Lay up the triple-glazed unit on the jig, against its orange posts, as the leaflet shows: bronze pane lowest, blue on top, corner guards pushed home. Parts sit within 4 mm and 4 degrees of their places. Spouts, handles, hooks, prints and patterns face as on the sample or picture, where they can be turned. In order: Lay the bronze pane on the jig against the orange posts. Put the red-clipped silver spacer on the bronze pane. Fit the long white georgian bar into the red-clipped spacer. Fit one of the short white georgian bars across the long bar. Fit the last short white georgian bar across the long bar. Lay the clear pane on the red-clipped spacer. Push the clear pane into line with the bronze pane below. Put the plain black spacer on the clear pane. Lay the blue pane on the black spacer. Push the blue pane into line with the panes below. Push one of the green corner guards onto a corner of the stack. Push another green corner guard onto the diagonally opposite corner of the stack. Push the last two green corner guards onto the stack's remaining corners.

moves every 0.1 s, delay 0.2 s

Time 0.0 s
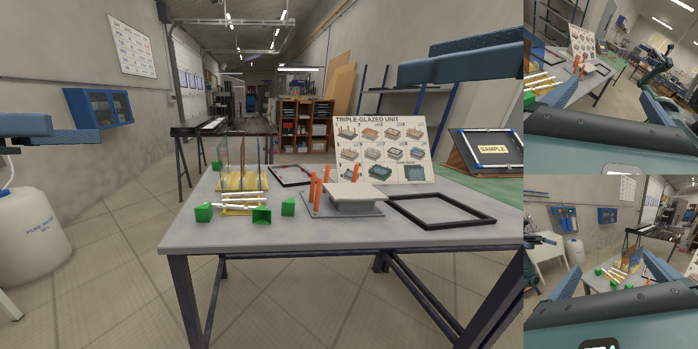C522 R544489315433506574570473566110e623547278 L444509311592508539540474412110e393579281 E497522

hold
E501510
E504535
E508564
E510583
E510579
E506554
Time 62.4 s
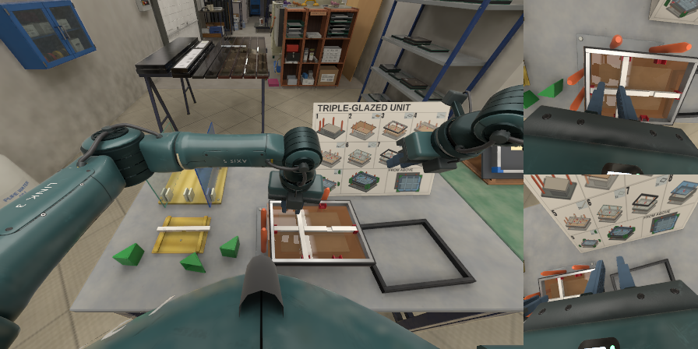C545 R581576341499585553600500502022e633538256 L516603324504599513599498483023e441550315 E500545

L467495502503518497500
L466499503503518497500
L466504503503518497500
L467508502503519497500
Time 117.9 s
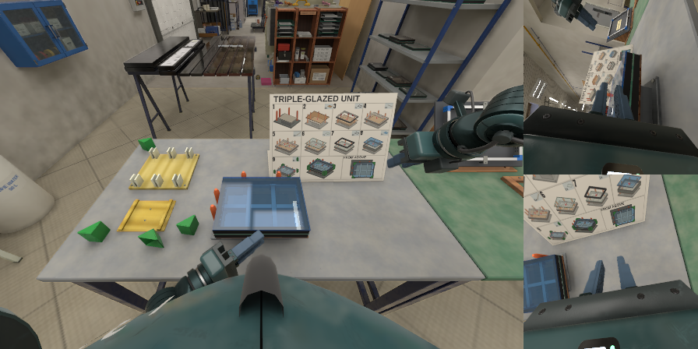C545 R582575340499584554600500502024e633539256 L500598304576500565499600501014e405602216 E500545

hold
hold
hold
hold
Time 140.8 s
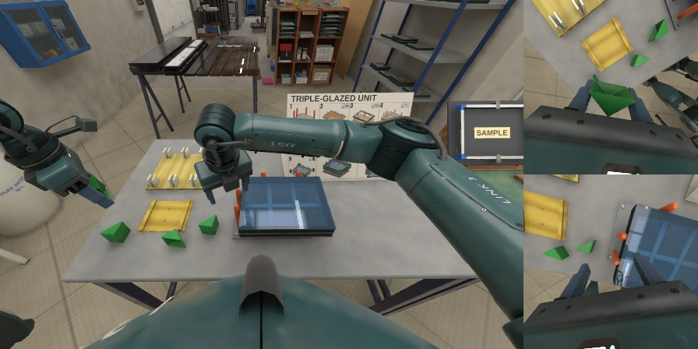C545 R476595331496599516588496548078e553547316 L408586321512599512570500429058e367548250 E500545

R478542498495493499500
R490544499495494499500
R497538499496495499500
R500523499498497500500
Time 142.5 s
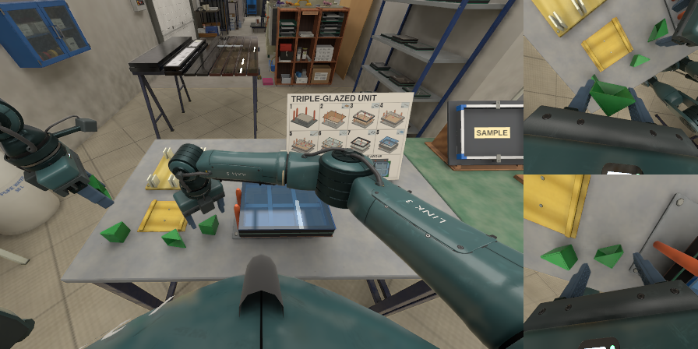C545 R460619329498600503579500561078e534558310 L408587321512599512570500429058e367548250 E500545

R499502499
R499512499
R498522498500499500500
R499526498
R500524500
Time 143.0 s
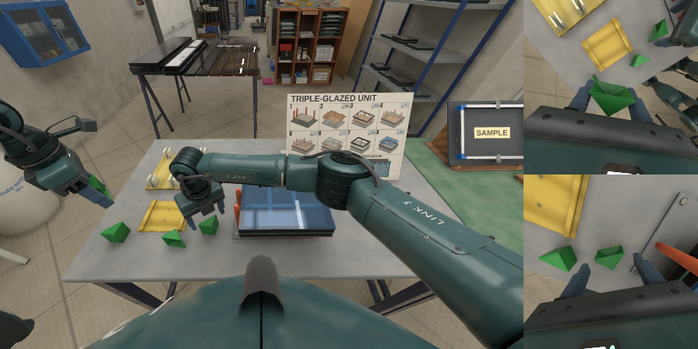C545 R460622329498600503579500561078e534559310 L408586321512599512570500429058e367548250 E500545

R500523500
R500521500
R500513500
R500504500
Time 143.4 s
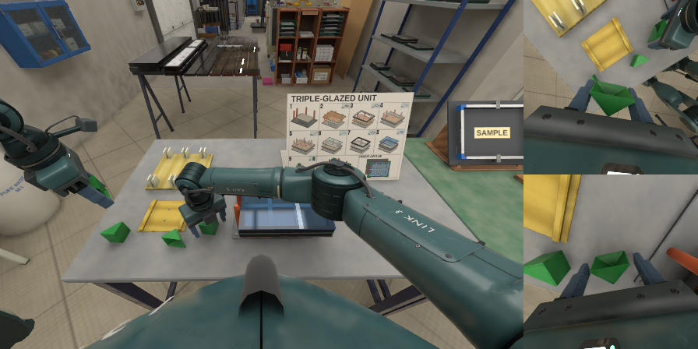C545 R460632328498600503579500562078e533563308 L408586321512599512570500429058e367548250 E500545

hold
R500500500
hold
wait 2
R500500500500500500489
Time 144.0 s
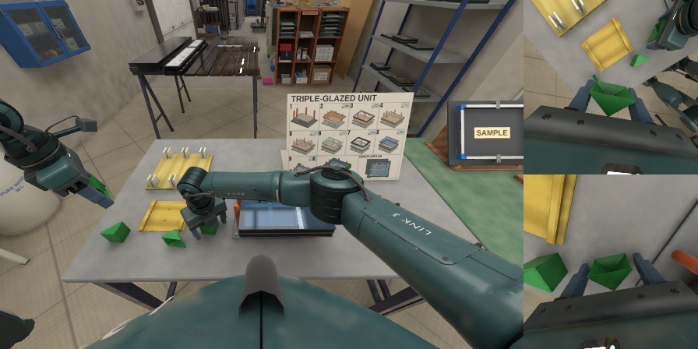C545 R460634328498600503579500562078e532565307 L408587321512599512570500429058e367548250 E500545

R499501501500501500468
hold
hold
hold
R500497500
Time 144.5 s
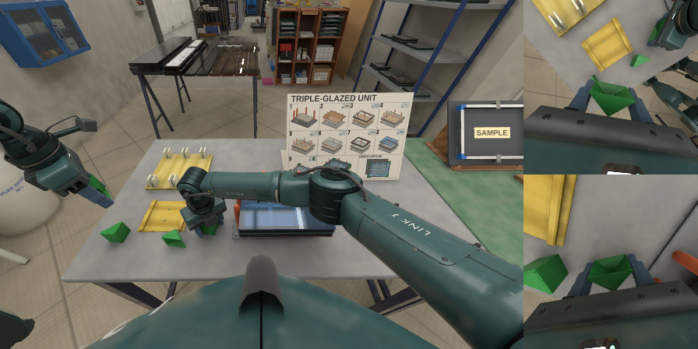C545 R459634329498600503579500561059e532565307 L408587321512599512570500429058e367548250 E500545

R500484500500498500500
R500469500500495500500
R500456500500490500500
R500449500500486500500
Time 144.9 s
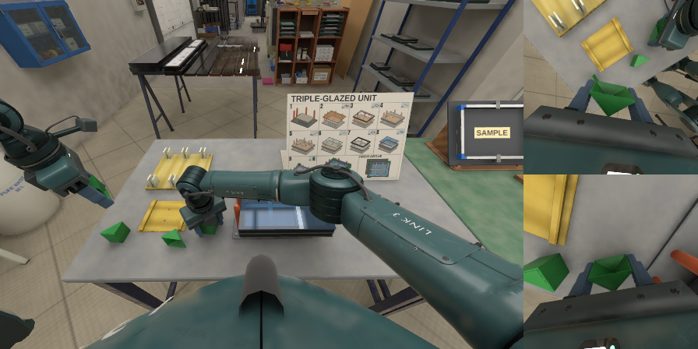C545 R459632328498600503579500562058e532564307 L408587321512599512570500429058e367548250 E500545

R500446500500483500500
R502448501500483499500
R510456504500482499500
R521465508499482500500
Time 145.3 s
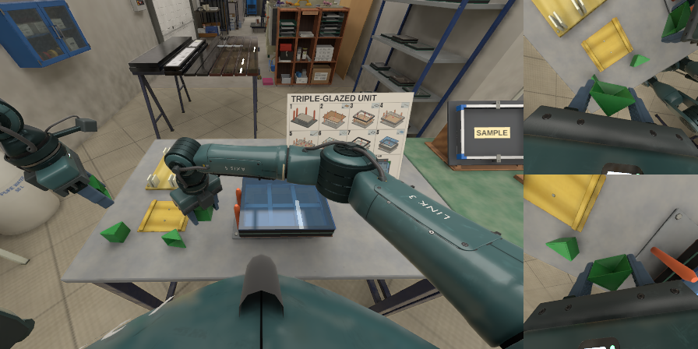C545 R459612328497600503566500575058e535554311 L408587321512599512570500429058e367548250 E500545

R535480513499482500500
R545491517500483500500
R550497519500483500500
R550498519499483500500
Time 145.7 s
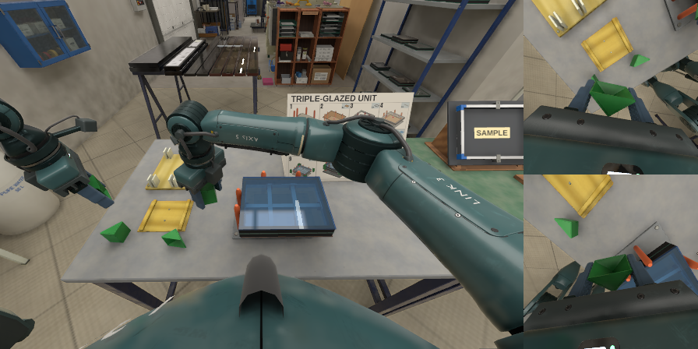C545 R468597332497600502544499590058e543546315 L408587321512599512570500429058e367548250 E500545

R550499519499483500500
R550498520500483499500
R550498519500483499500
R550498519500483500500 L502501499
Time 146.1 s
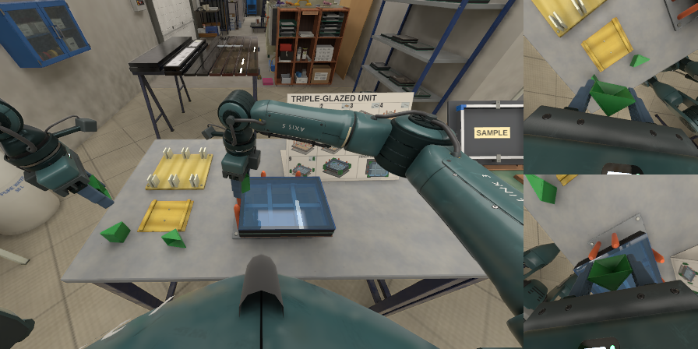C545 R489596340496600501521500598058e562545316 L408587321512599512570500429058e367548250 E500545

R549499519500483500500 L515507497
R550498519500483500500 L530513494
R550498519500483500500 L541517492
R550498520500483500500 L546519491500499500500
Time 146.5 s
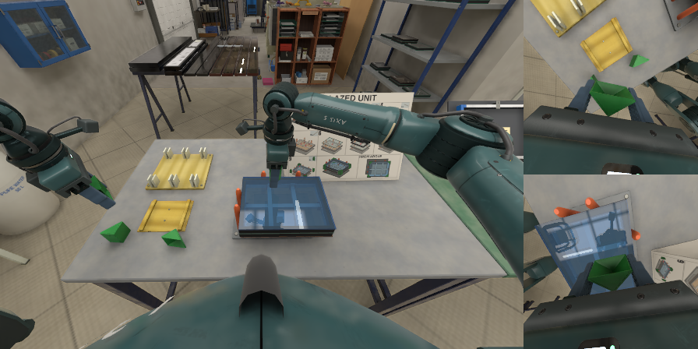C545 R510595348497600500496500600058e578544313 L410588321512599512570500429058e367549251 E500545

R550498520500483500500 L548520491
R550498519500482499500 L547520491
R549499519501482499500 L547520490
R547502518501482500500 L548520490
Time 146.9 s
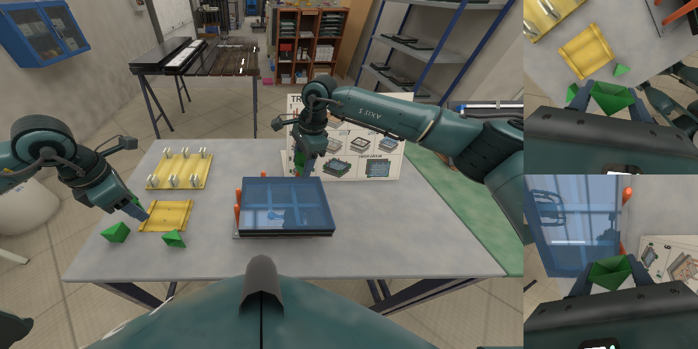C545 R533594357497600499469500595058e593543307 L431597317512599512571500429058e373563262 E500545

R537515514500482500500 L548520491
R524530509500482500500 L547520491
R511544504500482499500 L547520490499499499500e529521526
R502547501500484500500 L547520490e531518525
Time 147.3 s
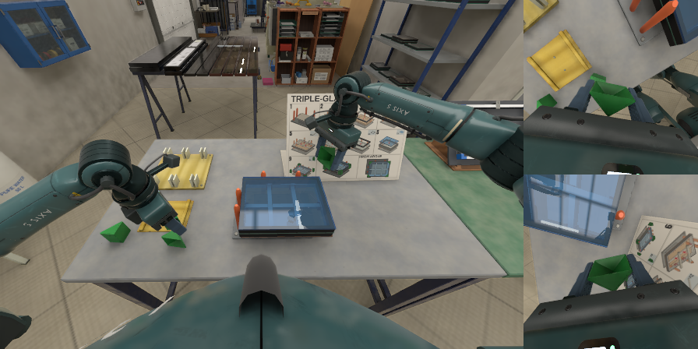C545 R550596364497600499448499585058e597544305 L448604313512599512571500429058e381573270 E500545

R495540495500488500500 L547519491e534518523
R491527491501493500500 L545519493e533512523
R493514493 L536517498e527507519
R497505497500499500500 L525513504
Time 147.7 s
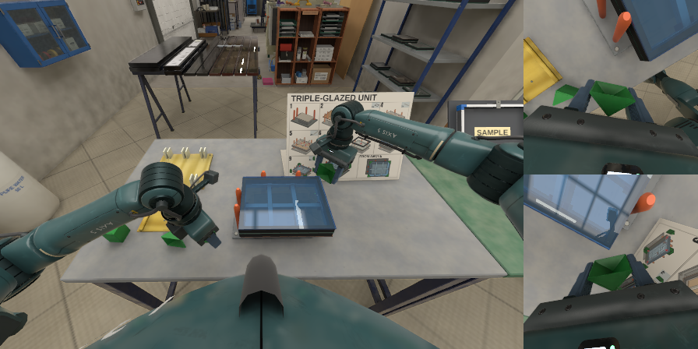C545 R552613364498600498430500572058e597551304 L468612309512599511571499430058e395582280 E500545

L513508505
hold
hold
L500500500
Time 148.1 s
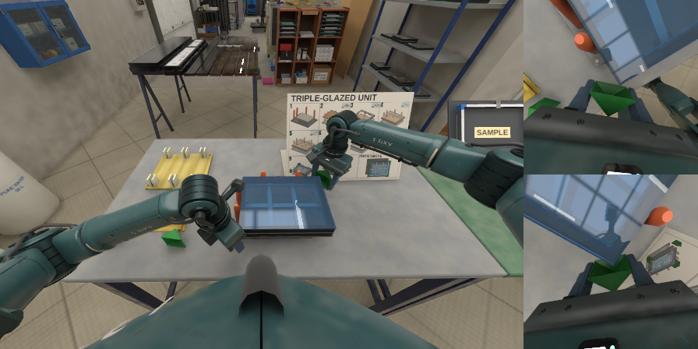C545 R550617362498600498428500569058e597553304 L480618310512599511571499430058e404585286 E500545

hold
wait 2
R496500498 L503500503500500501500
R493499496500501501500 L506500505
R492500495 L507500506501500501500
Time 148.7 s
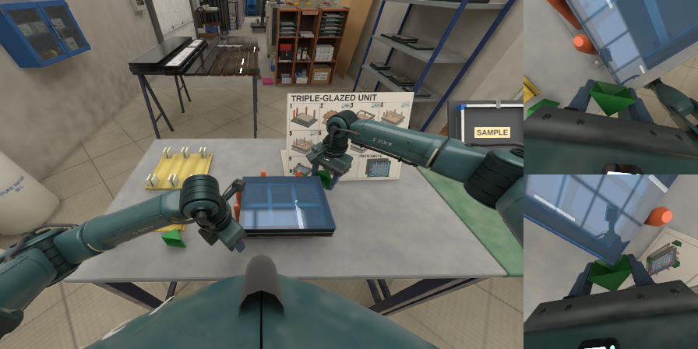C545 R550617362498600498428500569058e597552304 L480618310512599511571499430058e404585286 E500545

R493500494 L507500505
R491500493 L509500506
R489500492499500501500 L511500507501500499500
R486499491 L512499509501500498500
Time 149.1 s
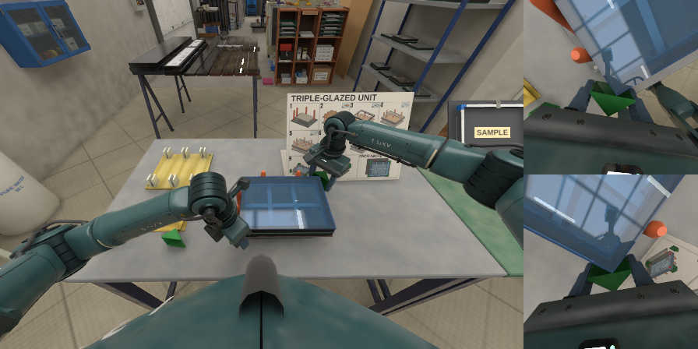C545 R547617360497600498429499570058e597553304 L483618312511599512571501430058e407585289 E500545

R486499491499499502500 L512499509501500498500
R489499493 L508498506
hold
hold
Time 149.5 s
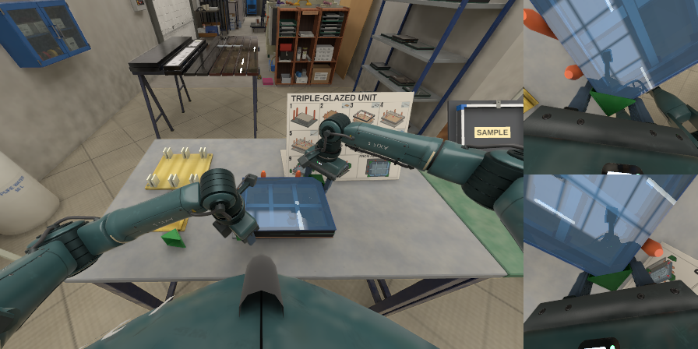C545 R543617357496600497429499570058e596553304 L487619315512599512571500430058e411585291 E500545

hold
R493499499500500501500 L503498504
R491499499 L503498506501499500500
R490499499
R491499499500500502500
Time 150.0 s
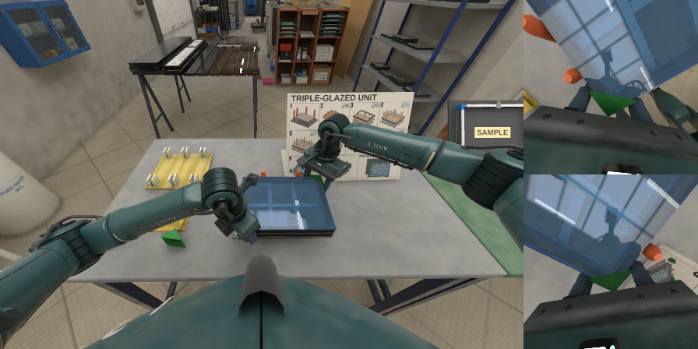C545 R542617357497600498428499570058e596553304 L487619316511599512571500430058e412585291 E500545

R494499499500500502500 L503498504
R496499499500500501500 L502498503501500499500
R498499499 L502498502
R500499500 L501498501
hold
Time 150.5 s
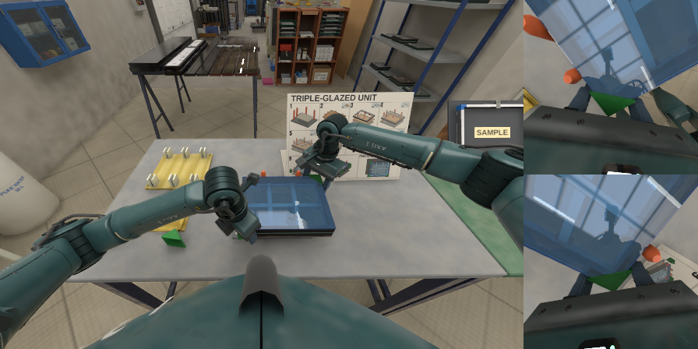C545 R542617357498600498428500570058e596553304 L487619316510599511571501430058e412585292 E500545

hold
hold
R500500500500500500510 L500498501500500500510
hold
L500499500
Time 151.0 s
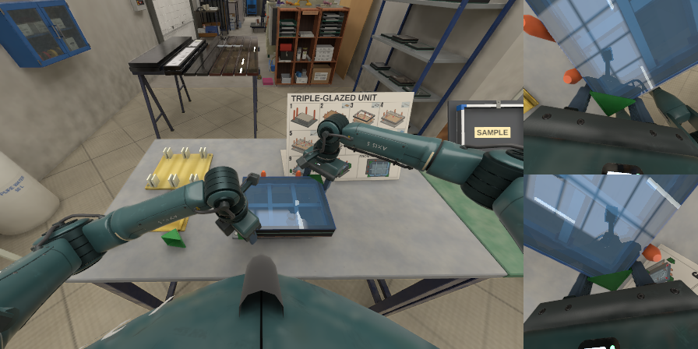C545 R542617357497600498428499569058e596553304 L487619315511599512571501430058e412585292 E500545

hold
R502495502 L499496498
R504486504 L496487496e493488506
R505475506 L495476495e490476513
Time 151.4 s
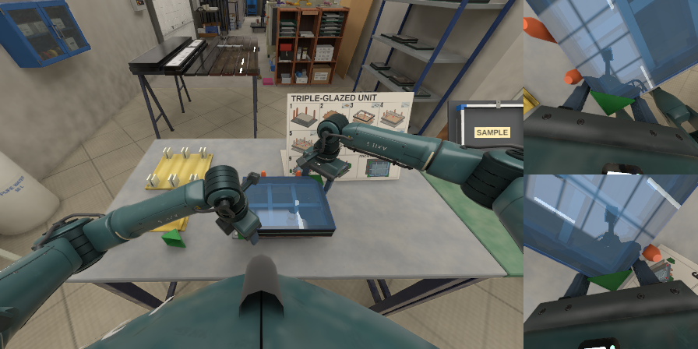C545 R542617357497600498428499569068e596553304 L487618316511599512571501430068e412585292 E500545

R505467505 L495467494e490467518
R504465504 L496465495e492464519
R502468502 L497468497500500500500e494467516
R501478501 L499478498e497478510
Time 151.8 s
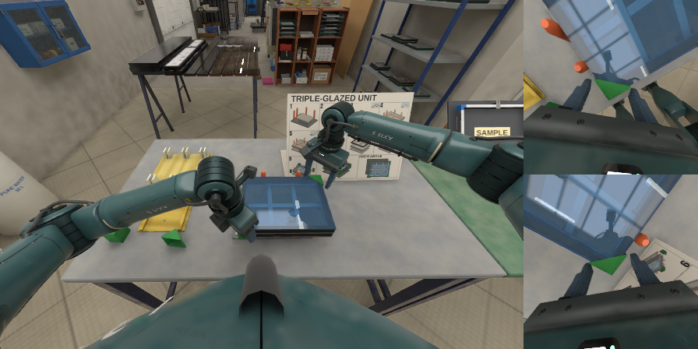C545 R544608359497600498428499569068e597549305 L486610314511599512572501430068e409577296 E500545

R501489500 L499489499
L500498500
hold
hold
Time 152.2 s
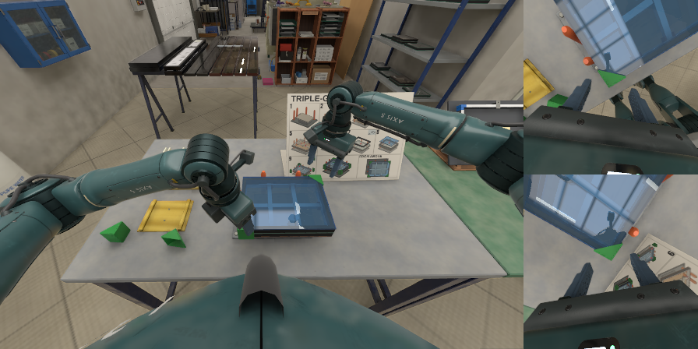C545 R545598359497600498428499569068e597545305 L485600313511599512572500430068e408567301 E500545

L500500500
hold
B500504500
B500512500
B500520501
B500526501
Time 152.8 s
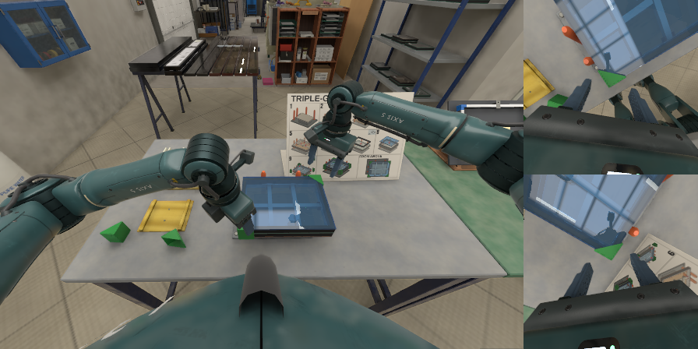C545 R545598359497600498428499569068e597545305 L485600313511599512572501430068e408567301 E500545

B500530501
B500532501
B500532502
B500530502
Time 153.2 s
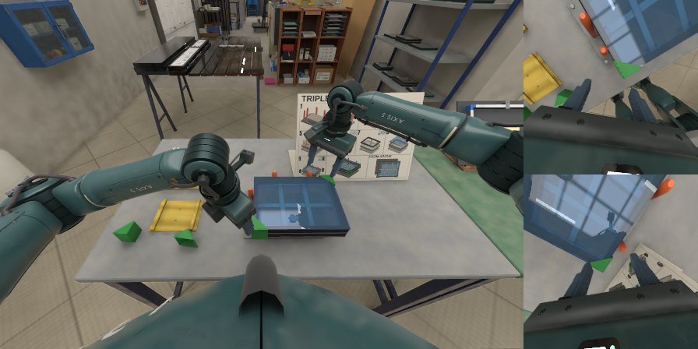C545 R545598359497600498428499569068e597545305 L485600313511599512572501430068e408567301 E500545

B500525501
B500518501
B500510500
hold
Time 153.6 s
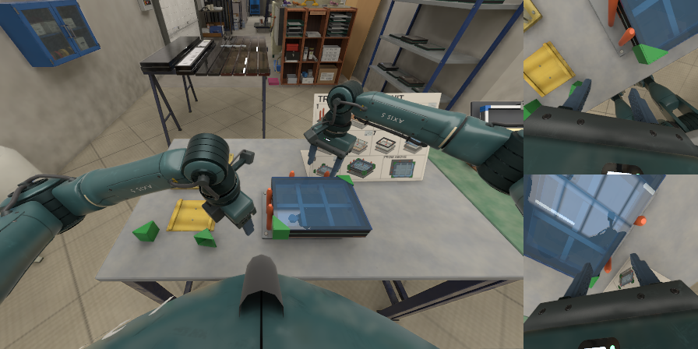C545 R545598359497600498428499569068e597545305 L485600313511599512572500430068e408567301 E500545

hold
hold
hold
hold
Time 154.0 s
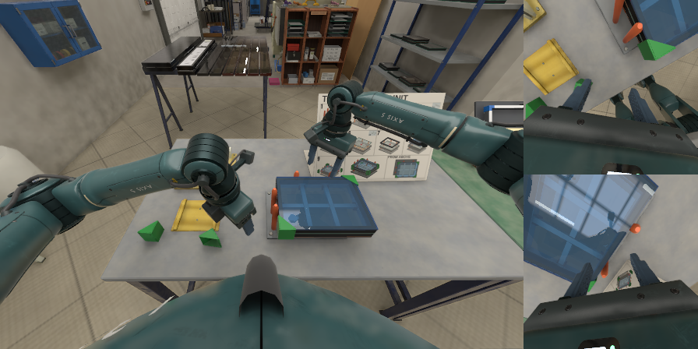C545 R545598359497600498428499569068e597545305 L485600313511599512572500430068e408567301 E500545

hold
hold
L490503501499494500500e488495496
L479506503499488500500e479490492
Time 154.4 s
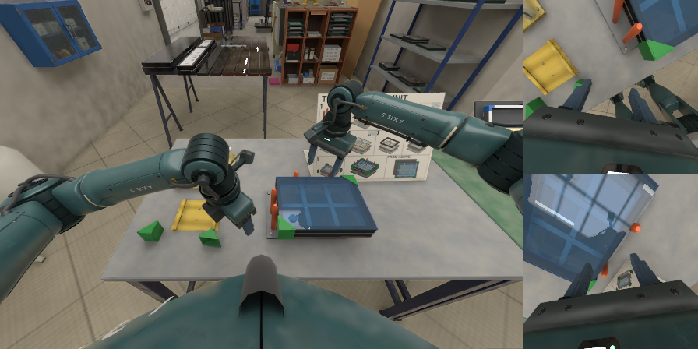C545 R545598359497600498428499569068e597545305 L485600313511599512572500430068e408567301 E500545

L471509504498483500500e474491487
R497500499 L469510504498482500510e475497483
R484500492499497500500 L468510505498481500500
R468500484499493500500 L468509505498481500500
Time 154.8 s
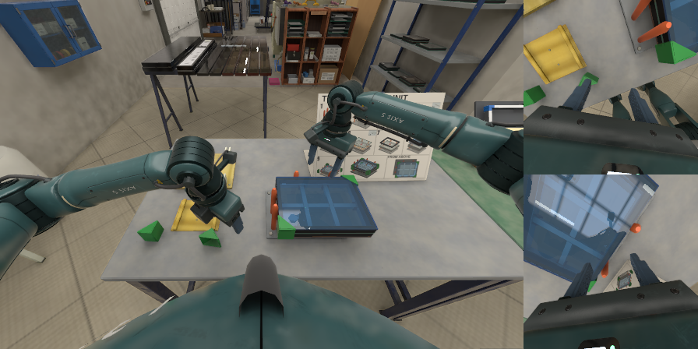C545 R545598359497600498428499570068e597545305 L476602314509599512583499445069e401564298 E500545

R457500478498491501500 L468509504498481501500
R453500476498490501510 L468510504498481501500
R451500475498490501500 L469510505498481500500
R451501475498490501500 L469509505498482500500
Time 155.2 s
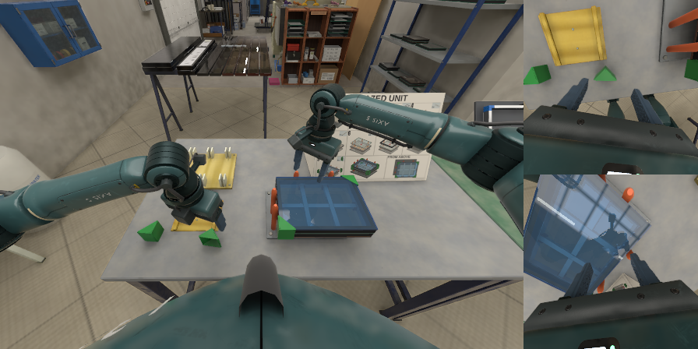C545 R531598352497600496422500562068e593545307 L463607316505599511595499470078e391564290 E500545

R451501475497490501500 L469509504498482501500
R451501475497490501500 L469509505499481501500
R451500475498490501500 L469509505499481500500
R451501476498490501500 L469509505498481500500
